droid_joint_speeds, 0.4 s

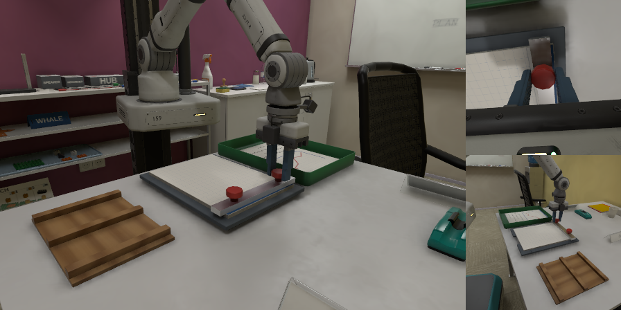R joints -9 52 84 0 44 86, 675 98 60, 0 0 -100, 97 24 0, 32. Torso joints 486. Base. Camera 1188 -300 318, -83 45 -32, 47 88 1

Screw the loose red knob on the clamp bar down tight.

[0.00, 0.00, 0.00, 0.01, 0.01, 2.24, 0.80, 0.000, 0.000, 0.000, 0.000]
